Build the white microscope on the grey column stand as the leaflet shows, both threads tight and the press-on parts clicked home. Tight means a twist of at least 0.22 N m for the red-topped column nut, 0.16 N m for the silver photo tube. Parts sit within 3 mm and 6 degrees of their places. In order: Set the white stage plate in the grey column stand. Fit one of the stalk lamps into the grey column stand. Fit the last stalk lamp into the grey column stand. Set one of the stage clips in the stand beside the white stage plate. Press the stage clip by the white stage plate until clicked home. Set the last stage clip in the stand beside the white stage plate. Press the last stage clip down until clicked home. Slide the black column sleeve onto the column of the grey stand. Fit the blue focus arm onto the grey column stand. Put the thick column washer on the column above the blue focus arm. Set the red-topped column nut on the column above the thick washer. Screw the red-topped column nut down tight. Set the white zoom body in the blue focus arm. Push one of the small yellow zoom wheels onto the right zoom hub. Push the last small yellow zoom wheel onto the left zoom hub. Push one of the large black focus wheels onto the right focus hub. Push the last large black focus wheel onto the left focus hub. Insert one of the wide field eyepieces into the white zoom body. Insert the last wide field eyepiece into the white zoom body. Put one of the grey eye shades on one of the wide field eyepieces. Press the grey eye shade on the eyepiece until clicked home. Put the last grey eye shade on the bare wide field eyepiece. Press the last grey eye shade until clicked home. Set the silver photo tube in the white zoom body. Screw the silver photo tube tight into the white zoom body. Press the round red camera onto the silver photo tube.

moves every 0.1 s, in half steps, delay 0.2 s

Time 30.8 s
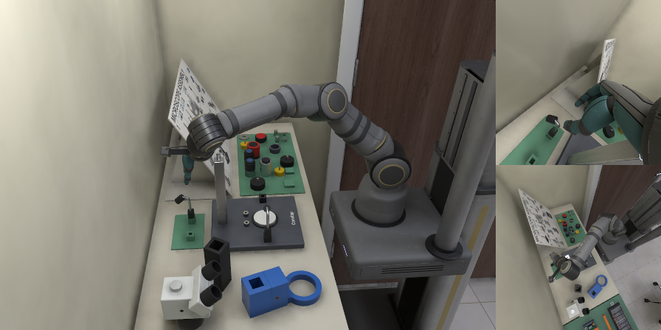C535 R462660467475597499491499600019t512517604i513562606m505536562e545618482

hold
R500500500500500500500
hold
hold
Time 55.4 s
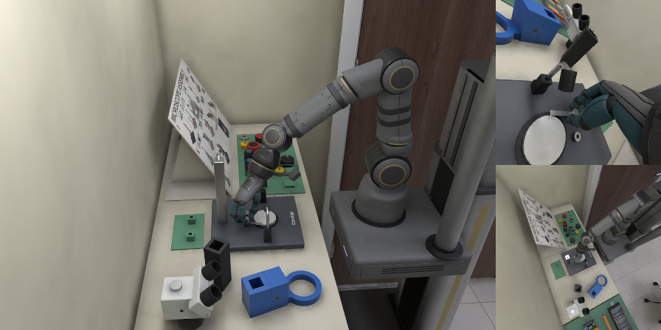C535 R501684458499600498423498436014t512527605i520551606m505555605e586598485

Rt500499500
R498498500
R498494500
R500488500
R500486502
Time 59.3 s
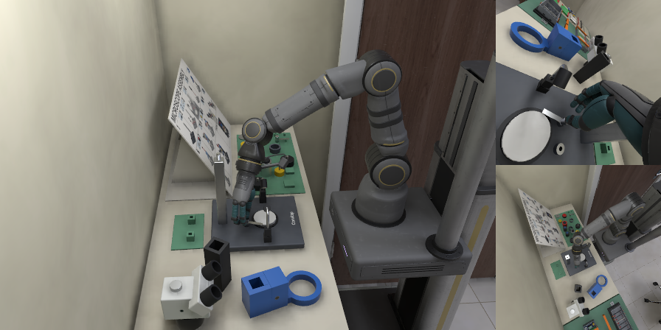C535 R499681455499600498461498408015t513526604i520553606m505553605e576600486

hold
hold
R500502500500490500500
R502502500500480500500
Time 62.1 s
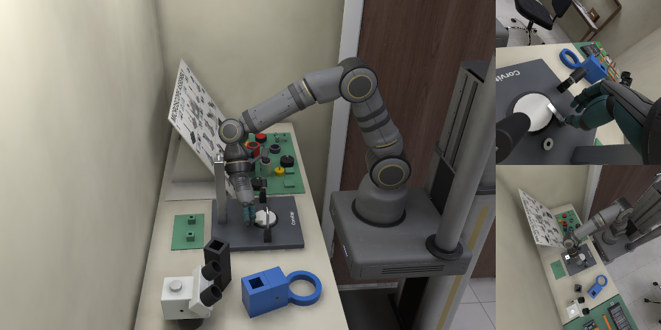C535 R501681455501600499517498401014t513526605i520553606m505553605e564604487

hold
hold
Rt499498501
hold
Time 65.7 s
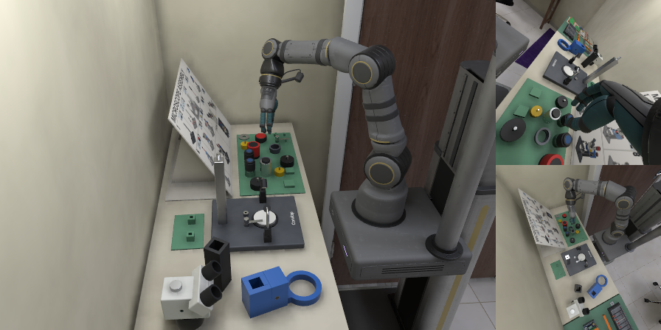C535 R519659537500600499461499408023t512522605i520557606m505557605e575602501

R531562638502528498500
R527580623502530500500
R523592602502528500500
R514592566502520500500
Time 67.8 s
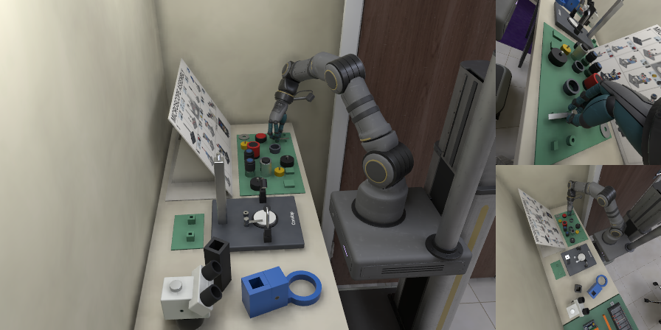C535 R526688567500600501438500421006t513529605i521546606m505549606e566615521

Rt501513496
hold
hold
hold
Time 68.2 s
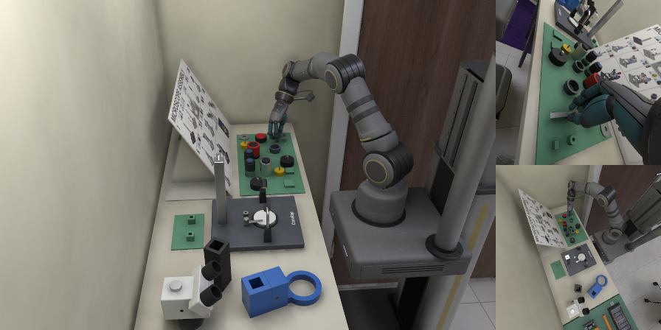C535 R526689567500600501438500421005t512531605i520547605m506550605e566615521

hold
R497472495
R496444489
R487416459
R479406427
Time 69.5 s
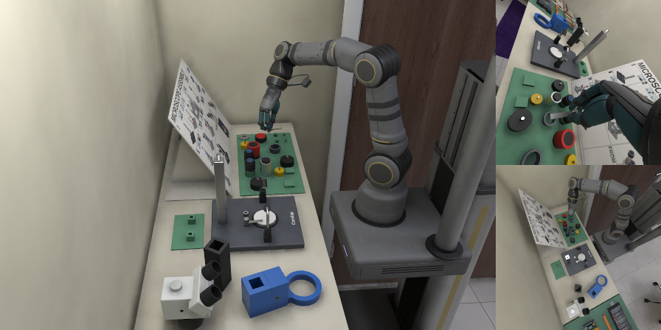C535 R516659529500600501439501421005t512531605i520547605m506550605e584599494

R459466352
R459476352
R459490352
R459510354
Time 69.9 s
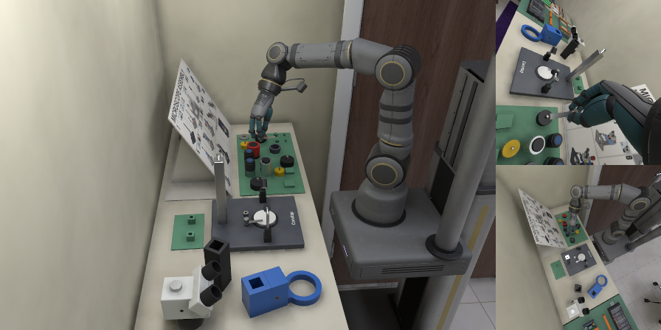C535 R509652503499600501439500421005t512531605i520547605m506550605e592597487

R462544367498498502500
R467578386
R477612418t503512496i499494498m499493497
R485628448
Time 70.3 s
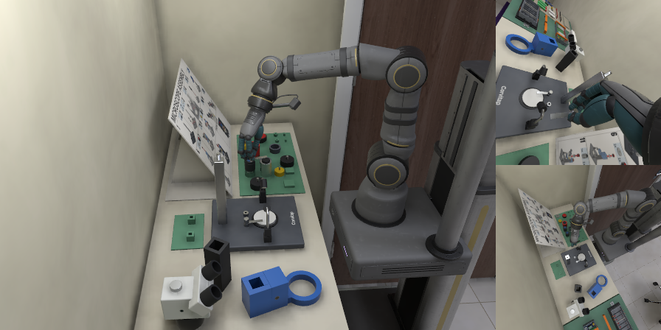C535 R502655477499600500439500421005t512531605i520547605m506550605e592597485

R492616476
R496592491
R498554500
hold
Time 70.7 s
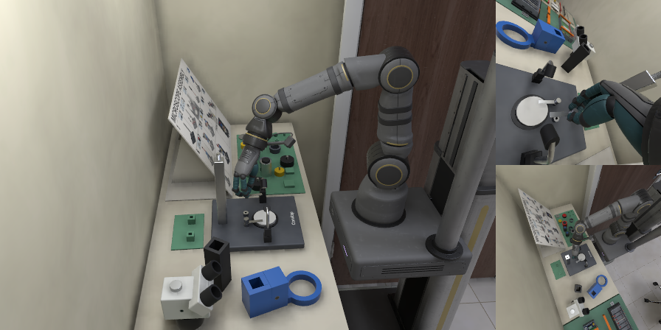C535 R500676468499600500439499420004t513531605i521547605m505549605e585598486

hold
hold
R500500502
hold
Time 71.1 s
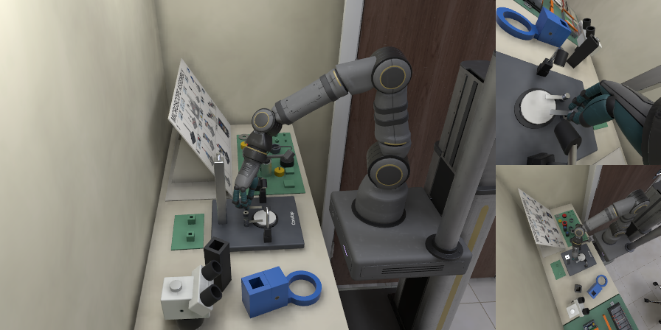C535 R500680468498600500439499420004t514531605i521547605m505549605e583598486

R500500502t500512496
R499500504
hold
hold
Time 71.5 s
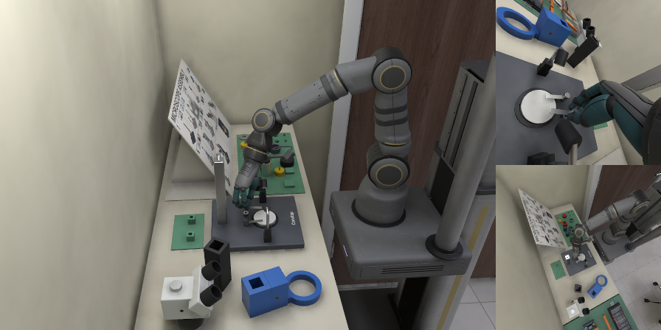C535 R500680468498600500439499420004t513531605i521547605m505549605e583598486

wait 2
R500502500500498500500
R500504500500496500500
R500504500500492500500
R500504500500492502500
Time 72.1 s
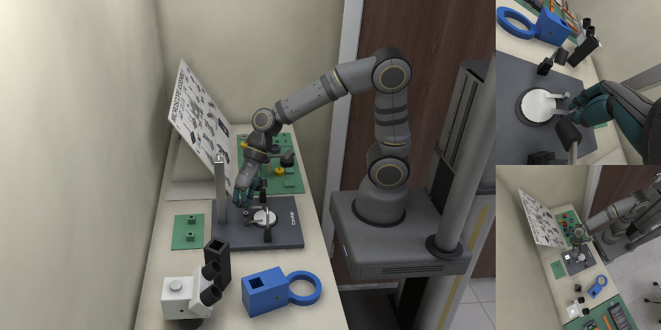C535 R500681468498600500440499420004t513531605i521547605m505549605e583598486

R500504500500492502500
R500506500500492500500
R500506500
R498508500
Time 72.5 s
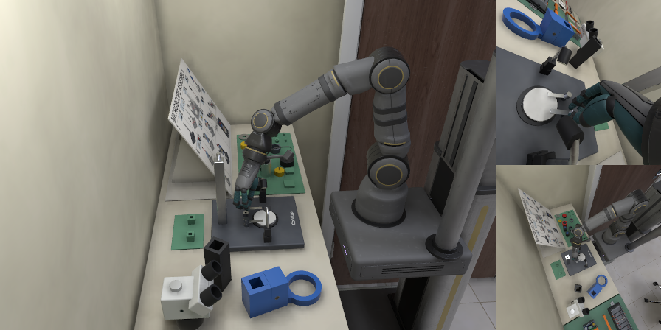C535 R500682468497600499444498417004t513531605i521547605m505549605e582598487

R500510500
R500510500
R500510502
R500510502t499510497i498495499m500495498
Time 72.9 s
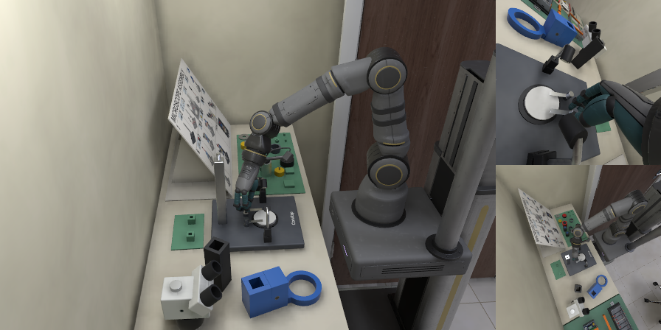C535 R500683468498600500445499416004t513531605i521547605m505549605e581599487

R500510502t499508497i498496499
R500510500
R500500502t500510497i498494498
R500498502
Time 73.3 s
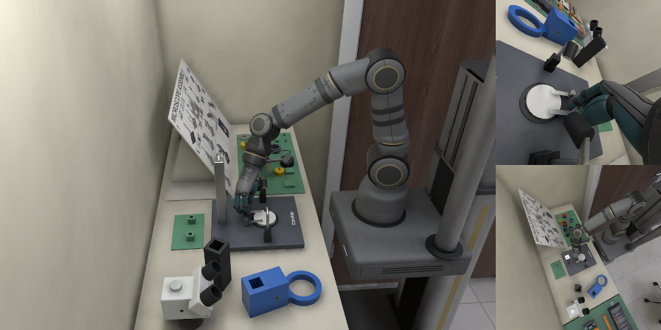C535 R500685468498600499445498416004t513531605i520547606m505549605e580599487

Ri499495498
hold
hold
hold
Rt500506498i499497499m500496498
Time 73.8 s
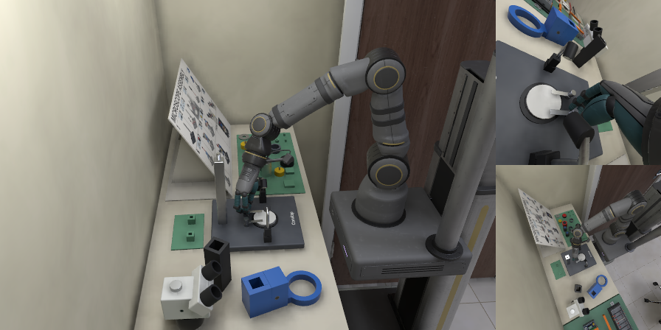C535 R500684468498600500445499416004t512531605i521547606m504549605e580599487

Rt500501500i500499500m500499500
Rt500499500i500501500m500501500
Rt500499500i500501500m500502500
Rt500498500i500502500m500502500
Rt500497500i500503500m500503500
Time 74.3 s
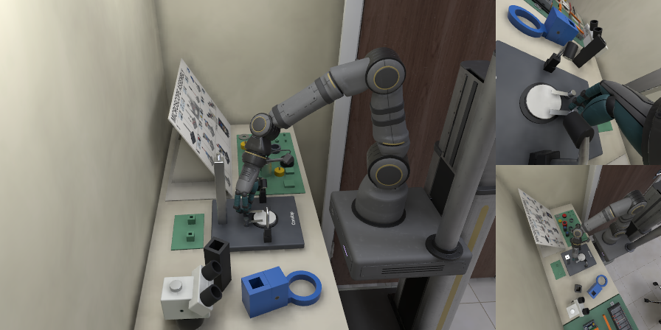C535 R500684468498600500445499416007t512530605i521548606m504551606e580599487

Rt500495500i500506500m500505500
Rt500497499i499504499
Rm501501500
Ri499500500m501497500
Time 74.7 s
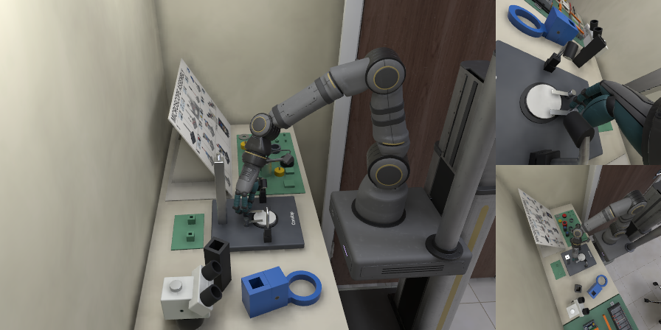C535 R500684468498600500445499416016t512526605i521553606m504555606e580599487

Rm501497500
R500498500
R500496500
R500492500
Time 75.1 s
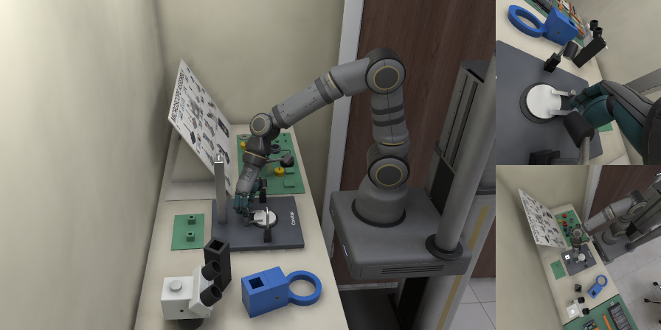C535 R500684468498600500445499416015t512526604i520553606m506553606e580599487

R498488500
R498486502
R498486502
R498488500500498500500
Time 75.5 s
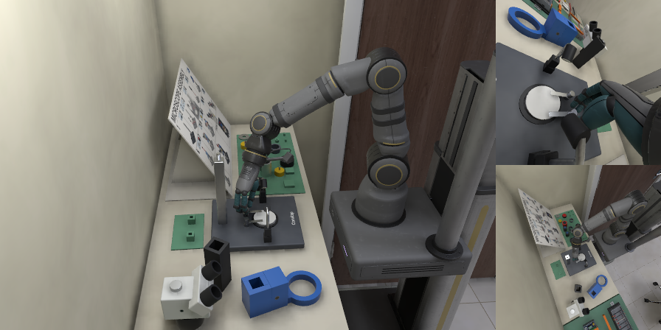C535 R500682468498600500445499416015t512526604i520553606m506553606e581599487

R495490495500494500500
R494492491500492500500
R492496488500492500500
R492498488500492500500
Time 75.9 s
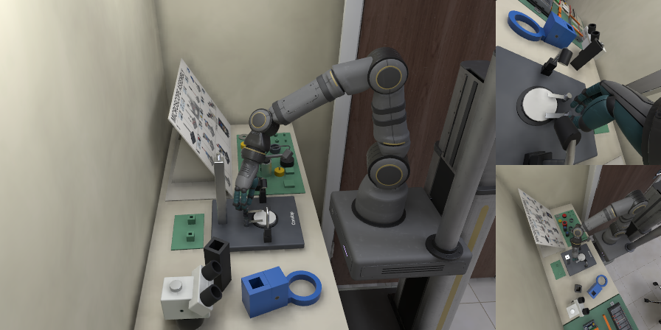C535 R499681467498600500448499415015t512526604i520553606m506553606e581599487

R492500490500492500500
R493502493500492500500
R495504495
R496506497
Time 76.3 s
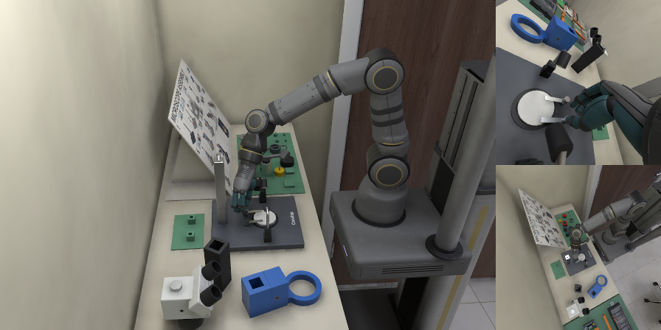C535 R498681465498600500452499413015t512526604i520553606m506553606e579599487

R498508500
R500508500
R500508500
R500500500
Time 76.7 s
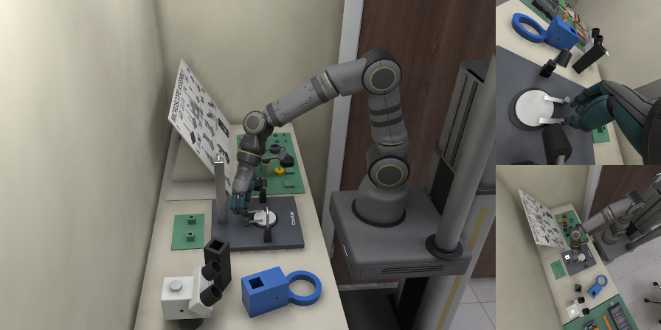C535 R498682465498600500453499412015t513526604i520553606m506553606e578599487

Rt500500501
hold
hold
hold
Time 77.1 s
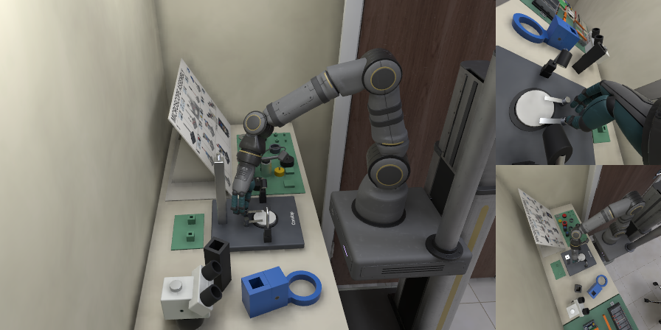C535 R498681465498600500453499412014t512526605i520553606m506553606e578599487

Rt501499500
hold
R500504502
R500508502
R500510502
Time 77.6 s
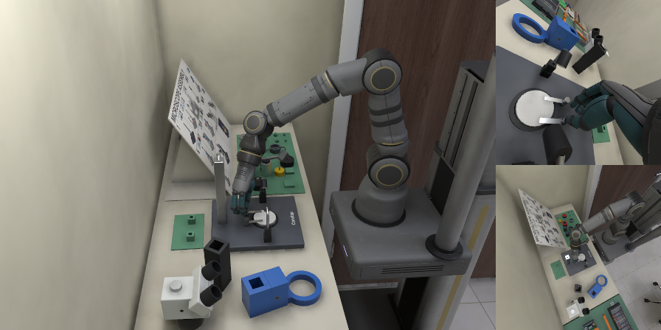C535 R498681465498600500453499412015t513526605i520553606m506553606e578599487

R500514500
R500516500
R498518500
R498500500
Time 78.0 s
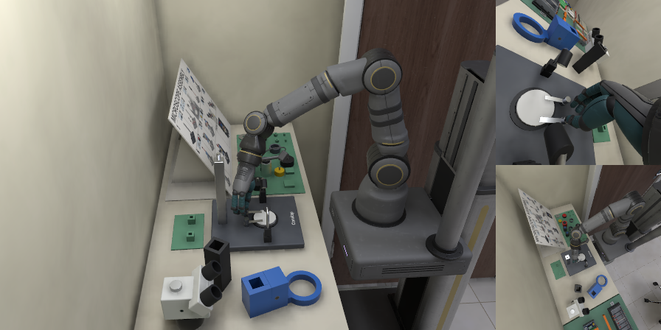C535 R498682465498600500452499412014t512527604i520553606m506553606e578599487

R498500500
Rt501497501
hold
hold
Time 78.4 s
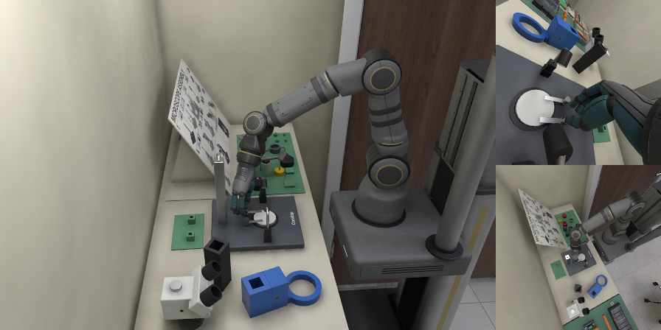C535 R498682465498600500453499412014t512526604i520553606m506553606e578599487

hold
R500496502
R500486500
R501464496
R503444484t500501500
R511444451
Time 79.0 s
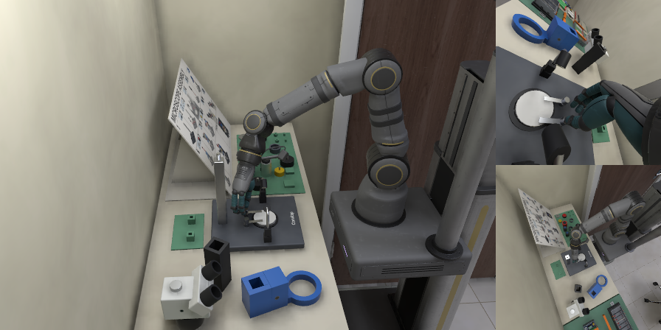C535 R498679465498600500452499412016t513524605i520553606m506553606e579599487

R520456418
R522472404
R520482414
R512490445
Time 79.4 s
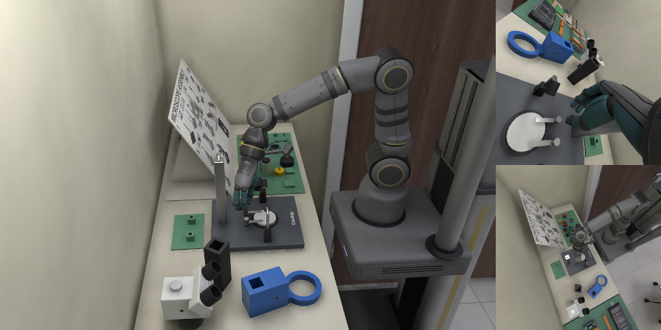C535 R501671453498600500453499412015t513526605i520553606m506553606e585598485

hold
R501498494
hold
hold
